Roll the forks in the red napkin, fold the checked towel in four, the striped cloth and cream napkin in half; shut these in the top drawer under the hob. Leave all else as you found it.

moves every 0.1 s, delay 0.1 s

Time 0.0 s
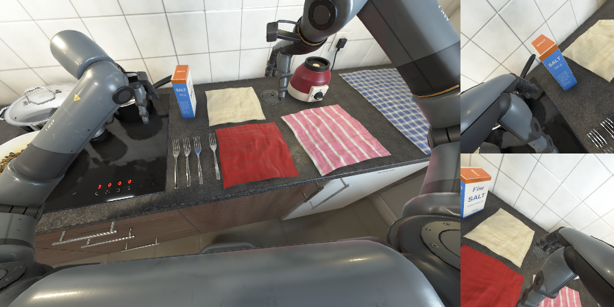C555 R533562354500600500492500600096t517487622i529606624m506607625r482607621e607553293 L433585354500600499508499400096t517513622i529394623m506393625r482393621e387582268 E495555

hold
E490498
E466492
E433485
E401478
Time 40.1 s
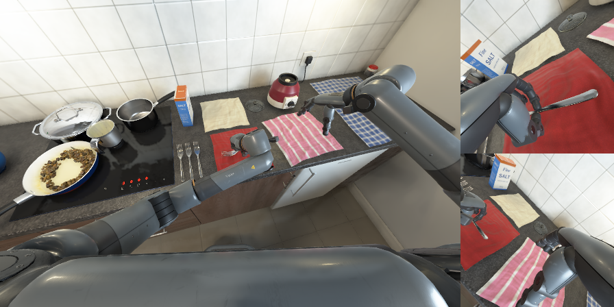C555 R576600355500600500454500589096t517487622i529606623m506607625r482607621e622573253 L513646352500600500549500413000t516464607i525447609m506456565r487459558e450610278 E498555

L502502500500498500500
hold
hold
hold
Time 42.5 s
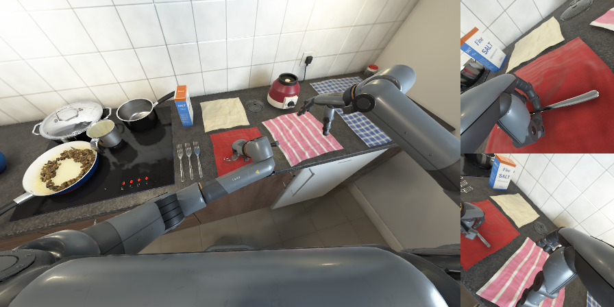C555 R576600355500600500454500589096t517487622i529606623m506607625r482607621e622573253 L514655352500600500554500416000t517466608i525445609m506456565r487458558e455610277 E498555

Lt500505500i501493500m500500504r500501503
Lt500503500m500500506r500501505
Lm500500506r500502506
Li500498500m500500505r500501505
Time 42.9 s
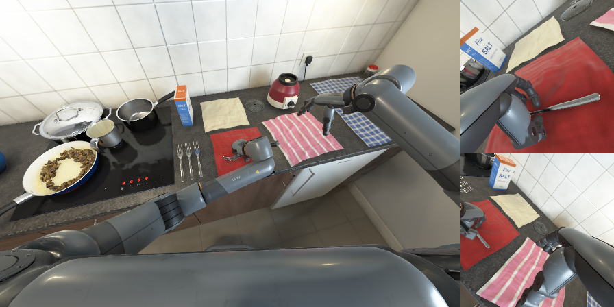C555 R576600355500600500454500589096t517487622i529606623m506607625r482607621e622573253 L514655352500600500554500416006t517470607i525438609m506456570r487459562e455610277 E498555

Lm500500504r500501504
hold
hold
hold
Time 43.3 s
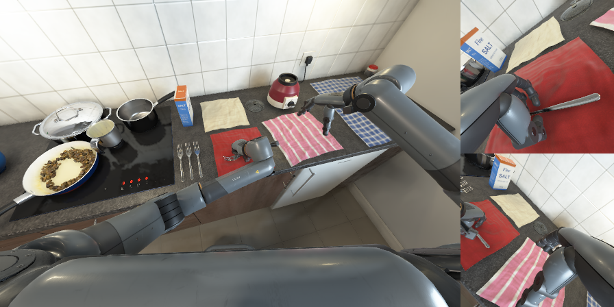C555 R576600355500600500454500589096t517487622i529606623m506607625r482607621e622573253 L514655352500600500554500416007t517470608i525437609m506456575r487460566e455610277 E498555

L500491500
L500482500
L500481500
L499485499500501500500
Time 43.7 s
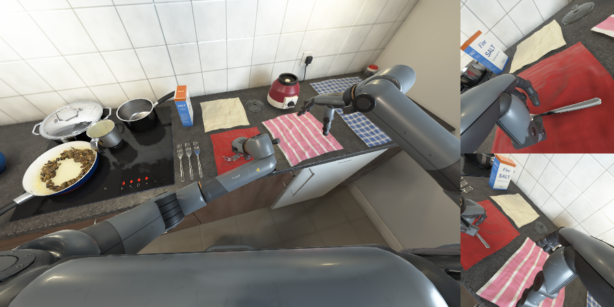C555 R576600355500600500454500589096t517487622i529606623m506607625r482607621e622573253 L514650352500600500554500416007t517470608i525437609m506456575r487460566e455610277 E498555

L497489499500507500500
L494492500500514500500e479501503
L489494500500517500500
L484494500500517500500
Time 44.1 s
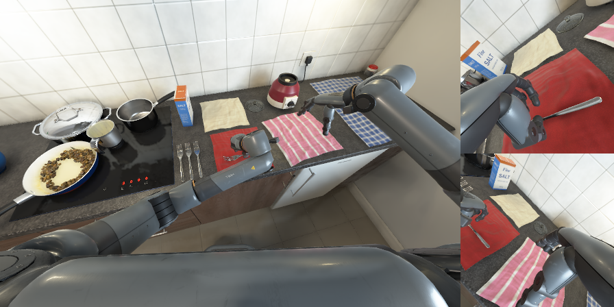C555 R576600355500600500454500589096t517487622i529606623m506607625r482607621e622573253 L512646352500600501542501409007t517470608i525437609m506456575r487460566e450610278 E498555

L480495500500517500500e465499500
L478495499500517500500e461497500
L476496499499517500500
L475497499499517500500
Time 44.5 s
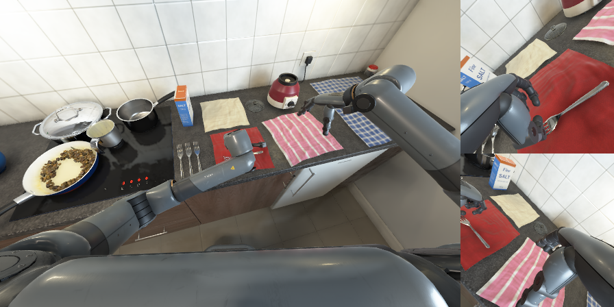C555 R576600355500600500454500589096t517487622i529606623m506607625r482607621e622573253 L503643352500600501517501401007t517470608i525437609m506456575r487460566e435610278 E498555

L474497499500517500500
L474497499500517500500
L475498500500517500500
L477499500500517500500
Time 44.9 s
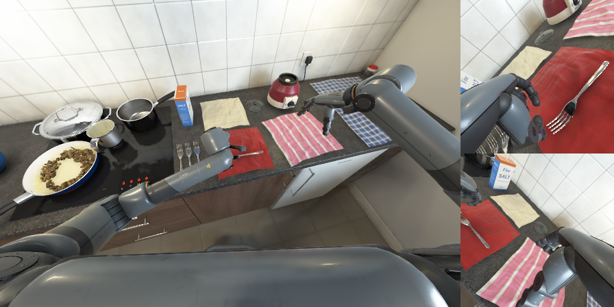C555 R576599355500600500454500589096t517487622i529606623m506607625r482607621e622573253 L491642352500600500487500401007t517470608i525437609m506456575r487460566e416607273 E498555

L479500499500517500500
L480501499500517500500e471485494
L480501500500517500500
L480502500500518500500
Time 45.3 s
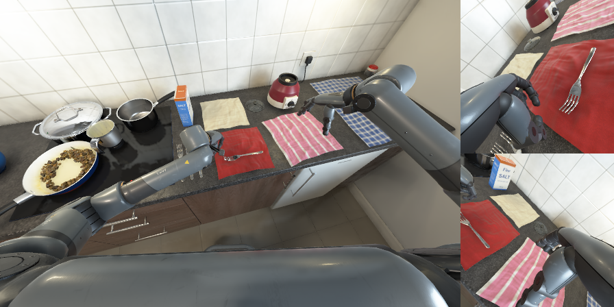C555 R576600355500600500454500589096t517487622i529606623m506607625r482607621e622573253 L483642351500600500465500406007t517470608i525437609m506456575r487460566e406603271 E498555

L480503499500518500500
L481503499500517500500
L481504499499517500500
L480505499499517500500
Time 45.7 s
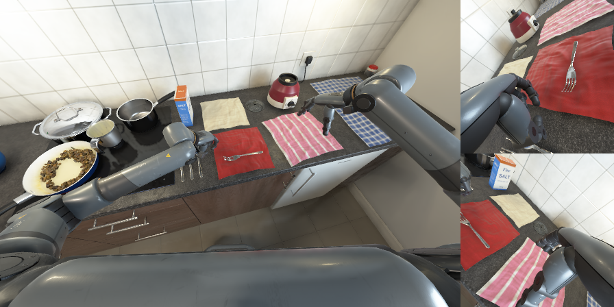C555 R576600355500600500454500589096t517487622i529606623m506607625r482607621e622573253 L475644351500600500441500419007t517470608i525437609m506456575r487460566e396595269 E498555

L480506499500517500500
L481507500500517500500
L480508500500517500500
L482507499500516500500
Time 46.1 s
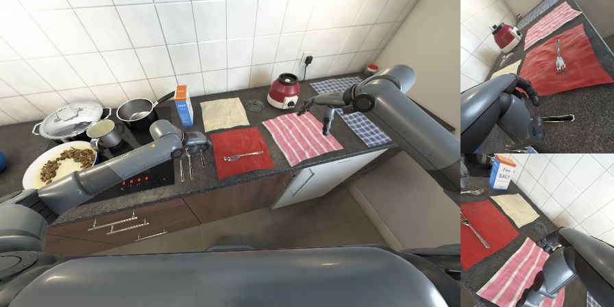C555 R576600355500600500454500589096t517487622i529606623m506607625r482607621e622573253 L465647351500600500420500440007t517470608i525437609m506456575r487460566e389585270 E498555

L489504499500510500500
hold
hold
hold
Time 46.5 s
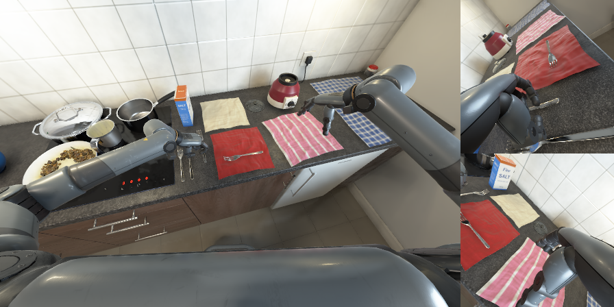C555 R576600355500600500454500589096t517487622i529606623m506607625r482607621e623573253 L462648351500600500415500447007t517470608i525437609m506456575r487460566e388582270 E498555

L502500518
L504501536
L505501539
L504502532
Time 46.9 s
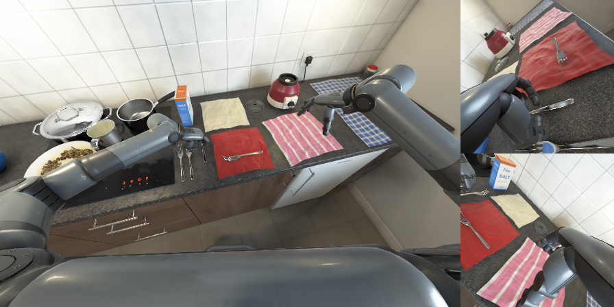C555 R576599355500600500454500589096t517487622i529606623m506607625r482607621e623573254 L463649360500600500415500447007t517470608i525437609m506456575r487460566e392583276 E498555

L503502523
L502502514
L500504506
L499507502
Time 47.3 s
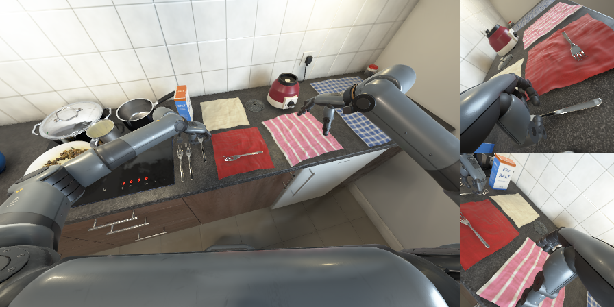C555 R576600355500600500454500589096t517487622i529606623m506607625r482607621e622573253 L464650369500600500415500447007t517470608i525437609m506456575r487460566e398584283 E498555

L500510500
L500511500
L500509500
L500506499
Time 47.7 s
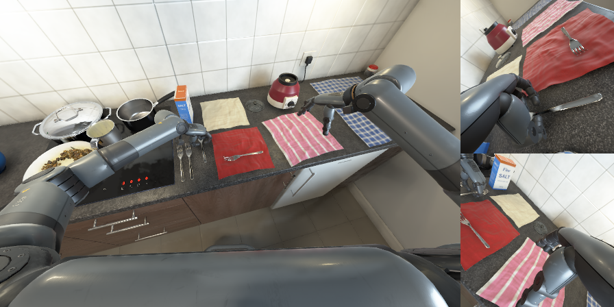C555 R576600355500600500454500589096t517487622i529606623m506607625r482607621e622573253 L464654369500600500415500447007t517470608i525437609m506456575r487460566e400586283 E498555

L500505499
L500505500
hold
hold
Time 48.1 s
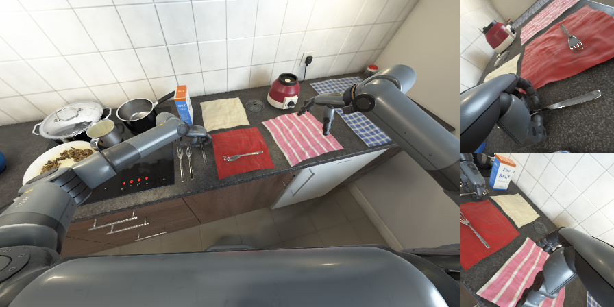C555 R576600355500600500454500589096t517487622i529606623m506607625r482607621e622573253 L464656369500600500415500447007t517470608i525437609m506456575r487460566e401587283 E498555

hold
Lt500495500i500505500
hold
Li500505500
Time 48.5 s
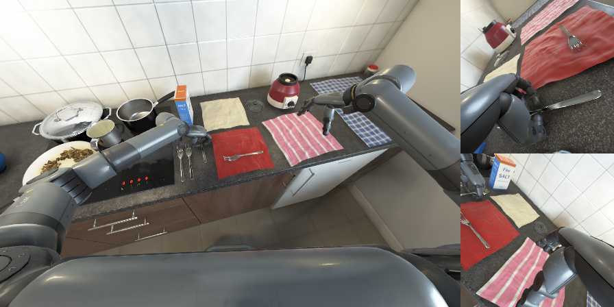C555 R576600355500600500454500589096t517487622i529606623m506607625r482607621e622573253 L464656369500600500415500447002t517467608i525440609m506456575r487460566e401587283 E498555

Lt500498500i500505500
Lt500498500i500505500
Lt500498500i500505500
Lt500501500i500501500
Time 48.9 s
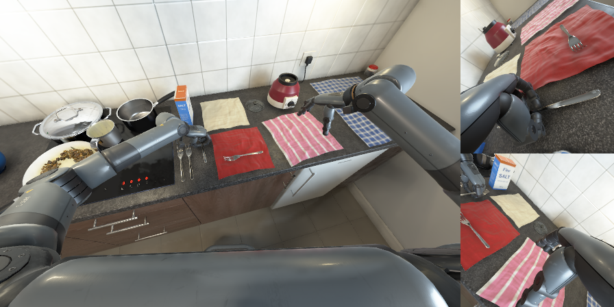C555 R576600355500600500454500589096t517487622i529606623m506607625r482607621e622573253 L464656369500600500415500447000t517465608i525445609m506456575r487460566e401587283 E498555

Lt500499499i500502498m500500499r500500499
Lt501497498i500503497m500500497r500500497
hold
Lt501496499i500503499m500500497r500500497
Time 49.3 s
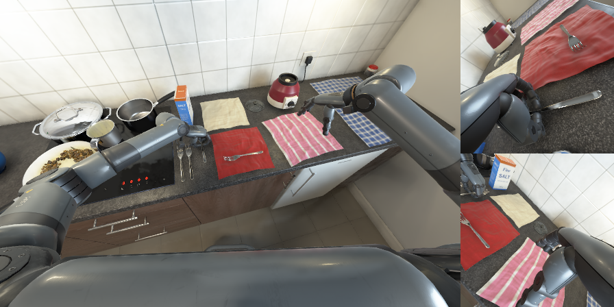C555 R576600355500600500454500589096t517487622i529606623m506607625r482607621e622573253 L464656369500600500415500447000t517465607i525446608m506456573r487460565e401587283 E498555

Lm500500497r500500497
Lm500500497r500500497
Li500504498m500500497r500500497
Lm500500497r500499498
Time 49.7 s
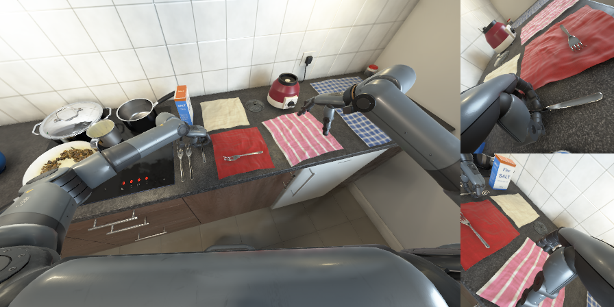C555 R576600355500600500454500589096t517487622i529606623m506607625r482607621e622573253 L464656369500600500415500447000t517464607i525446609m506456569r487460561e401587283 E498555

L500498500
L500494500m500500497r500499499
L499491500
L499491499
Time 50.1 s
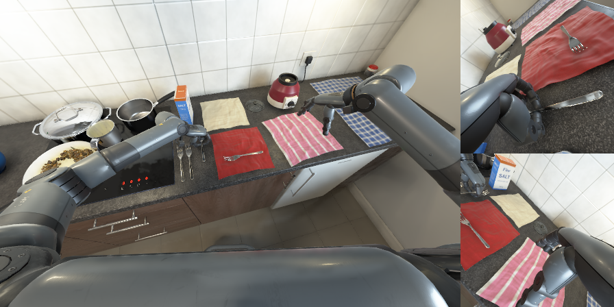C555 R576600355500600500454500589096t517487622i529606623m506607625r482607621e622573253 L464654369500600500415500447000t517464608i525447609m506456565r487459559e400586283 E498555

L500491499r500499499
L500490500
L500488500
L501487500500498500500e495493501
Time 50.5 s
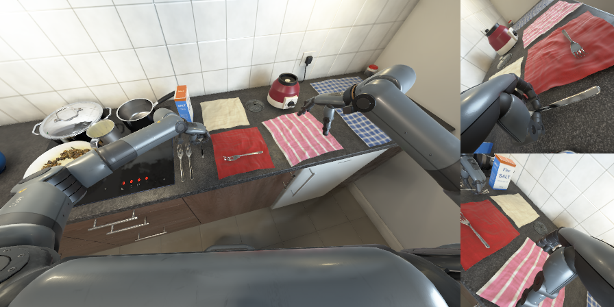C555 R576600355500600500454500589096t517487622i529606623m506607625r482607621e622573253 L464651369500600500415500447000t517464608i525447609m506456565r487458558e399585283 E498555

L503486499500496500500
L504485498500496500500
L505486498499496499500
L505489498500496500500
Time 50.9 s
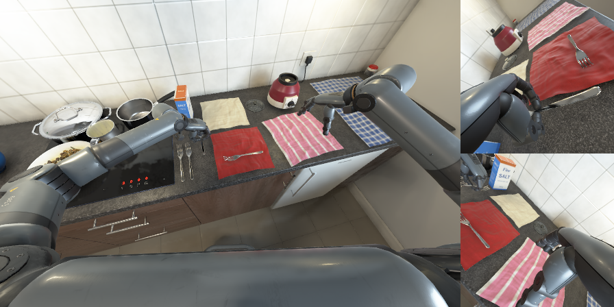C555 R576599355500600500454500589096t517487622i529606623m506607625r482607621e622573253 L466644369500600500418500443000t517464608i525447609m506456565r487458558e397582283 E498555

L507494497500493500500
L509497497500488500500
L511499496500484500500
L513499495500483500500t501496498i500503499
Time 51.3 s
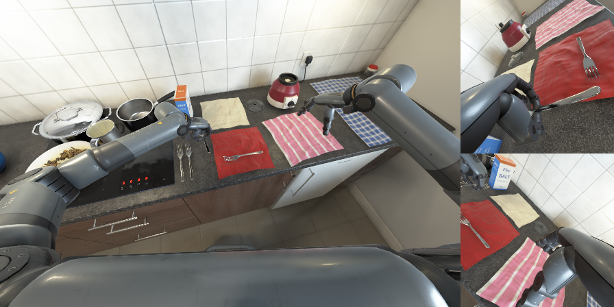C555 R576599355500600500454500589096t517487622i529606623m506607625r482607621e622573253 L469642368500600500427500431000t517464608i525447609m506456565r487458558e397583282 E498555

L516499494500483500500
L518499494500483500500
L519499493500483500500
L521499492500483500500
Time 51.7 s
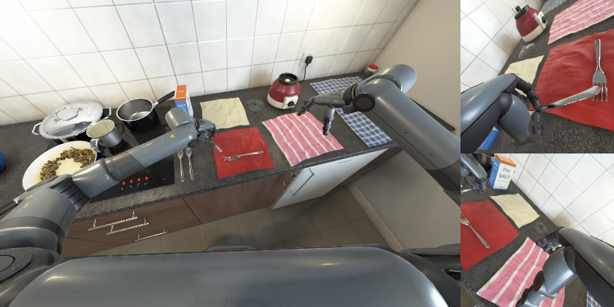C555 R576599355500600500454500589096t517487622i529606623m506607625r482607621e622573253 L476641365500600500447500415000t517464607i525446609m506456565r487458558e400589280 E498555

L522500492500482500500
L523500492500482500500
L524499491500483500500
L524500491500483500500
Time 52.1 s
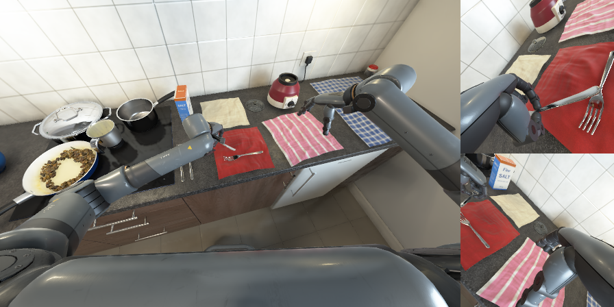C555 R576599355500600500454500589096t517487622i529606623m506607625r482607621e622573253 L487641361500600500475500403000t517464607i525446609m506456565r487458558e411599280 E498555

L524500491500483500500
L524500491500483500500
L523499492500483500500e528507506
L522499493500482500500e529505506
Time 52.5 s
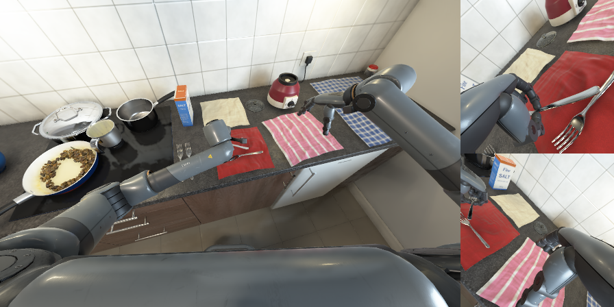C555 R576599355500600500454500589096t517487622i529606623m506607625r482607621e622573253 L496641358500600500498500400000t517464607i525446609m506456565r487458558e420603281 E498555

L521500493500482500500
L520500493500483500500
L518500493500483500500
L516500494500483501500
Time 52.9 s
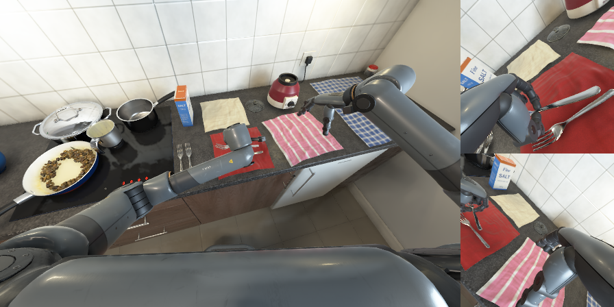C555 R576600355500600500454500589096t517487622i529606623m506607625r482607621e622573253 L505641355501600500525500403000t517464607i525446609m506456565r487458558e433605283 E498555

L513501495500485501500
L511503496500487500500
L510506496500488500500
L508509496500489500500
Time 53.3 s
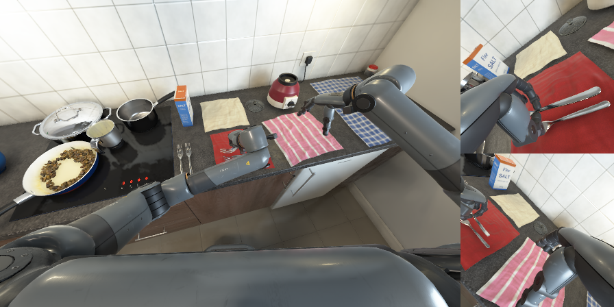C555 R576600355500600500454500589096t517487622i529606623m506607625r482607621e622573253 L511642353500600500546500411000t517464607i525446609m506456565r487458558e444606283 E498555

L506508497500491500500
L503504499
hold
hold
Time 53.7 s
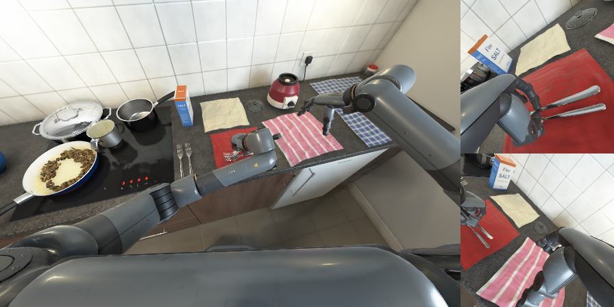C555 R576600355500600500454500589096t517487622i529606623m506607625r482607621e622573253 L513645352500600500555500416000t517464607i525446609m506456565r487458558e451606282 E498555

Lt500497499i499504498
L499503500
L500510500
L500513500
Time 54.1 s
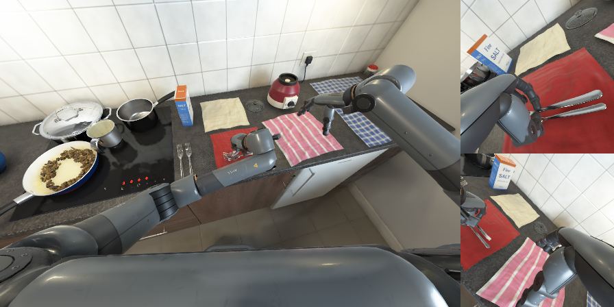C555 R576600355500600500454500589096t517487622i529606623m506607625r482607621e622573253 L513646352500600500555500416000t517464607i524447609m506456565r487458558e451607282 E498555

L500512500500501500500e497500500
L500511500
L499509500
L500508500
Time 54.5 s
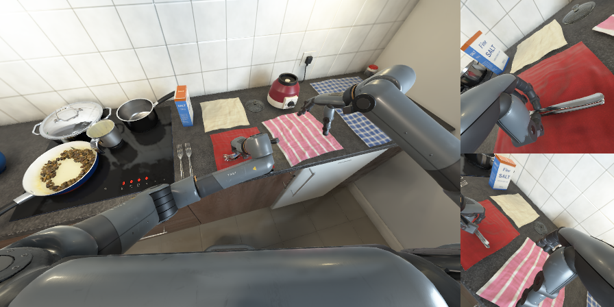C555 R576600355500600500454500589096t517487622i529606623m506607625r482607621e622573253 L513651352500600500554500416000t516464607i524447609m506456565r487458558e450607282 E498555

L500506500
L500504500
hold
hold
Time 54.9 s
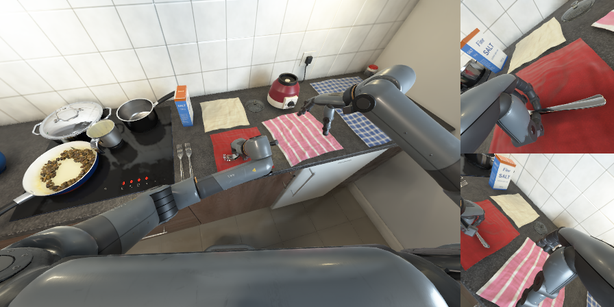C555 R576600355500600500454500589096t517487622i529606623m506607625r482607621e622573253 L513654352500600500554500416000t516464607i524447609m506456565r487458558e450607281 E498555

hold
Lt501498499i500502499
Lt500500499i500501500
Lt500501500i500499500
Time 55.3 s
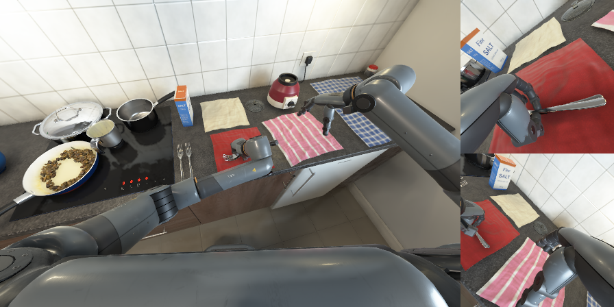C555 R576600355500600500454500589096t517487622i529606623m506607625r482607621e622573253 L513654352500600500554500416000t516464607i524447609m506456565r487458558e450607281 E498555

Lt500502500i500498500
Lt500502500i500497499
Lt500503500i500497500
Lt501506500i501492500m500500504r500501503
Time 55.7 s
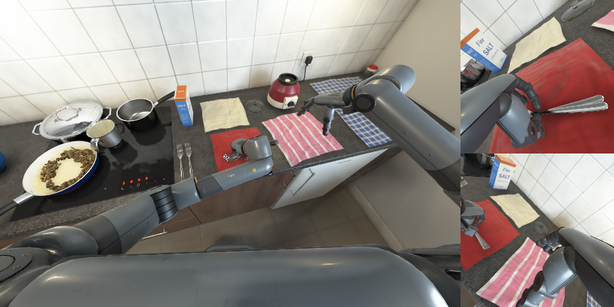C555 R576600355500600500454500589096t517487622i529606623m506607625r482607621e622573253 L513654352500600500554500416000t516467607i525444609m506456565r487458558e450607281 E498555

Lt501504500m500500506r500501505
Lt501502500m500501507r500501506
Lm500500506r500501505
hold
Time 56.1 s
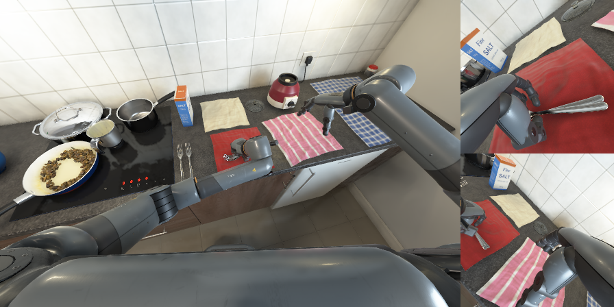C555 R576600355500600500454500589096t517487622i529606623m506607625r482607621e622573253 L513653352500600500554500416007t517471607i525437609m506457572r487459564e450607281 E498555

Lr500500502
Lm500500501
Lm500500501r500500501
hold
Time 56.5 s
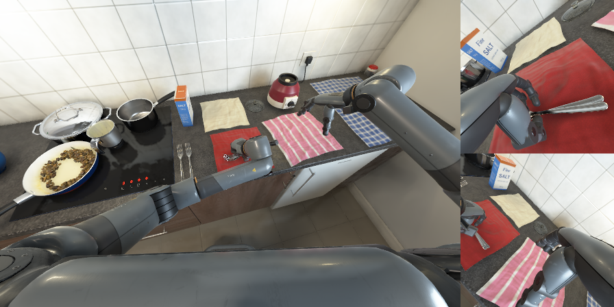C555 R576600355500600500454500589096t517487622i529606623m506607625r482607621e622573253 L513653352500600500554500416007t517471607i525437609m506456574r487459566e450607281 E498555

L500494500
L500485500
L500480500
L499481500
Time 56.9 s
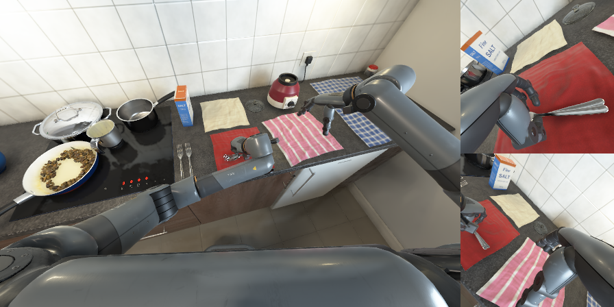C555 R576600355500600500454500589096t517487622i529606623m506607625r482607621e622573253 L513649352500600500554500416007t517471607i525437609m506456575r487460567e450607282 E498555

L498485499500504500500
L495490499500511500500
L490493499500515500500
L485494499500517500500e468500500
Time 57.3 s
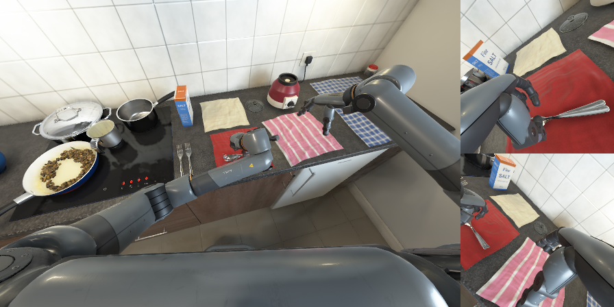C555 R576600355500600500454500589096t517487622i529606623m506607625r482607621e622573253 L511644352500600500544500410007t517471607i525437609m506456575r487460567e447607282 E498555

L480495499500517500500
L476495499500517500500
L473495498500517500500
L471496498500517500500
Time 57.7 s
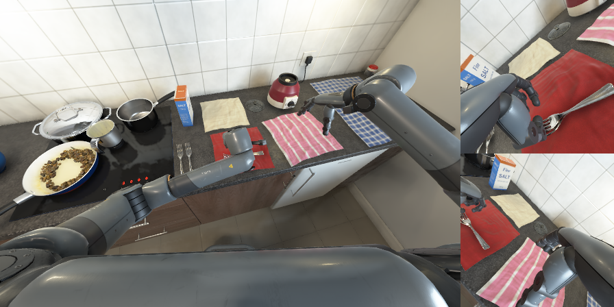C555 R576600355500600500454500589096t517487622i529606623m506607625r482607621e622573253 L502641352500600500520500402007t517471607i525437609m506456575r487460567e432607281 E498555

L470497498500517500500
L469497498500517500500e460489489
L470498499500517500500
L472499499499517500500
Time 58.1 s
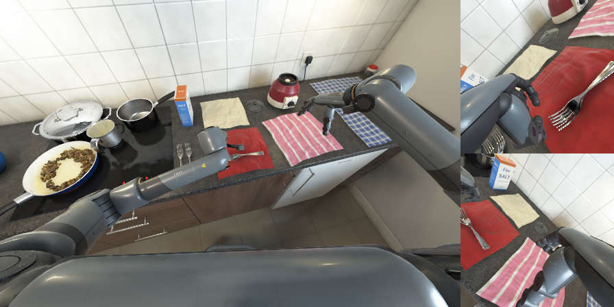C555 R576600355500600500454500589096t517487622i529606623m506607625r482607621e622573253 L489640351500600501494501400007t517471607i525437609m506456575r487460567e415604276 E498555

L474500499499517500500
L476500499500517500500
L477501498500517500500
L477502498500517500500
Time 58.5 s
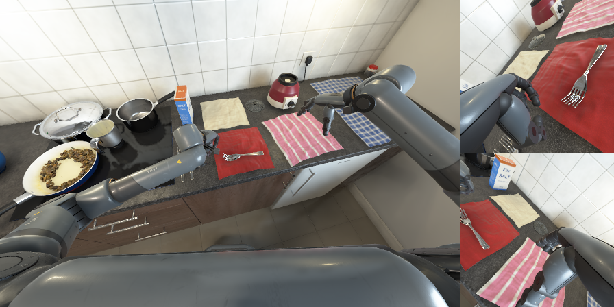C555 R576600355500600500454500589096t517487622i529606623m506607625r482607621e622573253 L478640350500600500468500405007t517471607i525437609m506456575r487460567e401598271 E498555

L477504499500517500500
L477506499500517500500
L477507498500517500500
L477507498500517500500
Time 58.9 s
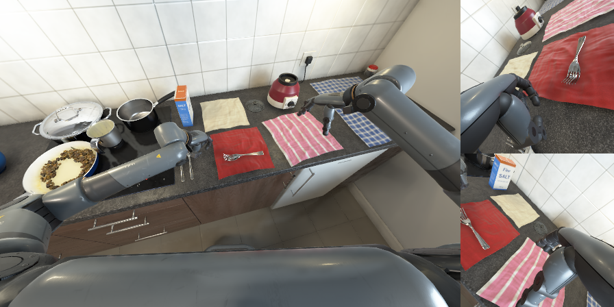C555 R576600355500600500454500589096t517487622i529606623m506607625r482607621e622573253 L468642350500600500444500417007t517471607i525437609m506456575r487460567e391589268 E498555

L478508499500517500500
L478509499499518500500
L477509499499518500500
L477510499500517500500
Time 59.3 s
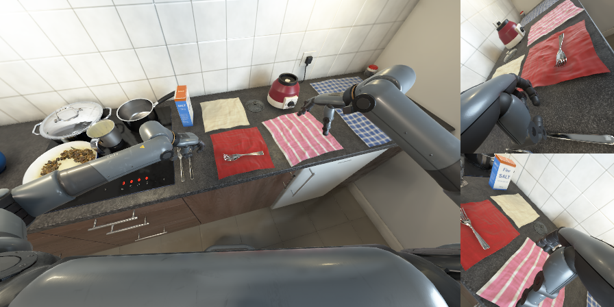C555 R576600355500600500454500589096t517487622i529606623m506607625r482607621e622573253 L458646349500600500424500435007t517471607i525437609m506456575r487460567e384580267 E498555

L483508498500513500500e495486502
L492503499500506500500
hold
hold
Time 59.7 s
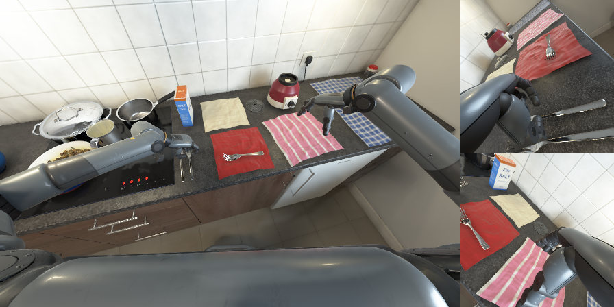C555 R576600355500600500454500589096t517487622i529606623m506607625r482607621e623573253 L452648349500600500415500447007t517471607i525437609m506456575r487460567e382574267 E498555

hold
L500507500
L500513500
L500513500
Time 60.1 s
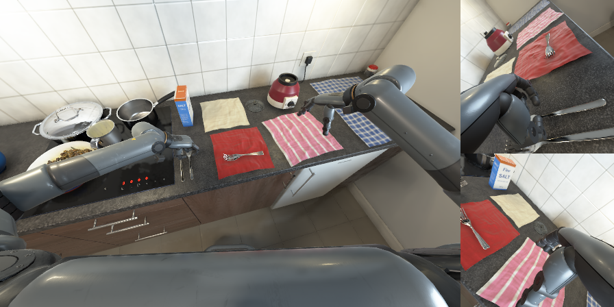C555 R576600355500600500454500589096t517487622i529606623m506607625r482607621e622573253 L452650349500600500415500447007t517471607i525437609m506456575r487460567e382575268 E498555

L500510500
L500509499
L500507499
L500506500
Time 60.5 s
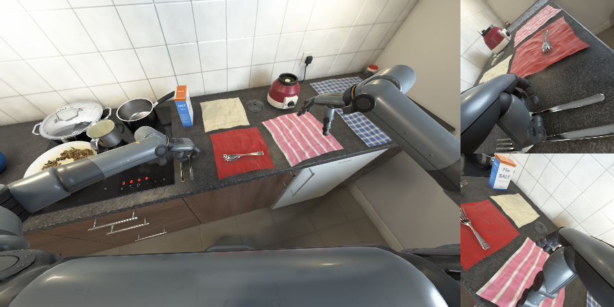C555 R576600355500600500454500589096t517487622i529606623m506607625r482607621e622573253 L452655348500600500415500447007t517471607i525437609m506456575r487460567e384577268 E498555

L500504500
L499504500
hold
hold
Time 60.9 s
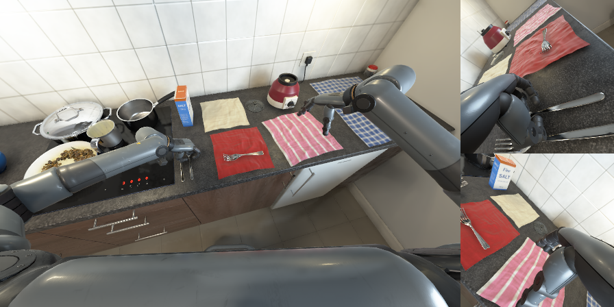C555 R576600355500600500454500589096t517487622i529606623m506607625r482607621e622573254 L452655349499600500415500447008t517471607i525437609m506456575r487460567e384578268 E498555

Lt500497500i500503499
Lt500495500i500506499
hold
Li500505500
